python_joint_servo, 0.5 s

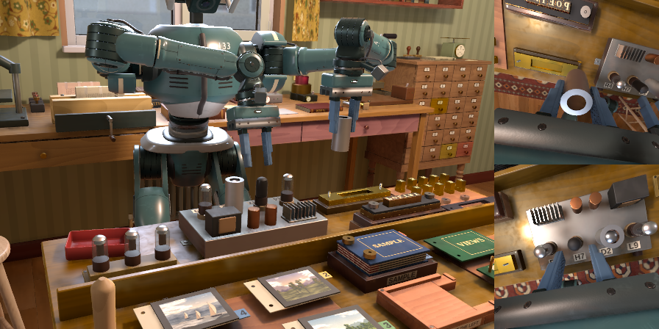R joints 101 6 -99 95 -99 78 -99, 458 64 848, 33 5 -94, 17 -98 1, 39. L joints 100 55 -85 101 99 -101 58, 455 265 919, 0 -1 -100, 17 -99 1, 39. Torso joints 253. Camera 1402 -241 1142, -92 27 -29, 27 96 4
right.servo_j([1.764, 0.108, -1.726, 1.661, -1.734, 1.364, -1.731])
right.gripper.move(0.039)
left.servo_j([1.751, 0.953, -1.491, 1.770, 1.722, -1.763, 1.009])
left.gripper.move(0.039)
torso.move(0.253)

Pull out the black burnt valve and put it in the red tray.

right.servo_j([1.746, 0.094, -1.741, 1.655, -1.757, 1.347, -1.723])
left.servo_j([1.751, 0.970, -1.490, 1.768, 1.718, -1.769, 0.990])
left.gripper.move(0.031)
